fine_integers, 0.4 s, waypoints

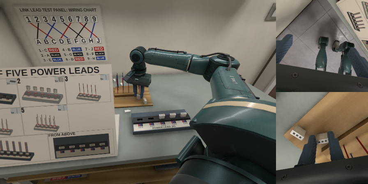R 455 -398 38, 0 -1 -100, 90 43 0, 24. L 460 233 269, 0 0 -100, 0 -100 0, 110. Base. Head -43 35. Camera 94 -60 404, 60 -55 -58, -68 -73 0
45467,-39812,3765,16684,26587,-79,2358,46034,23280,26928,31408,21,-5,11000,0,0,0,-7456,6132

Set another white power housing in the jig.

45458,-39816,4973,16744,26553,-81,0,46035,23284,26920,31409,19,-12,11000,-3,-1,0,-7449,6129
